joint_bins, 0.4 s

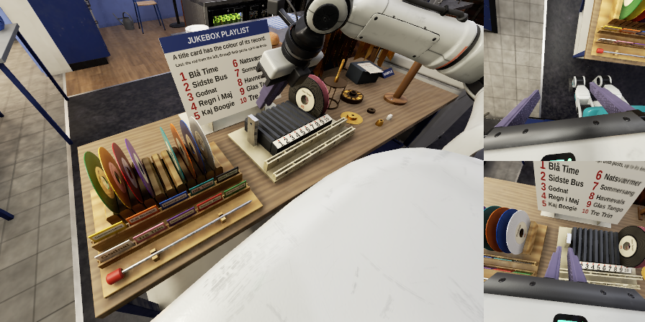R joints 93 88 -77 124 79 -83 44, 447 -405 1012, 47 -6 -88, -13 -99 0, 16. L joints 123 73 -87 134 -58 107 -107, 270 280 1062, 0 0 -100, 12 -99 0, 128. Torso joints 337. Base. Head -41 49. Camera 129 -51 1303, 50 -43 -75, -65 -76 0

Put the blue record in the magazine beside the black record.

139 71 117 141 116 106 197 31 128 128 128 128 128 128 128 255 128 128 128 128 128 128
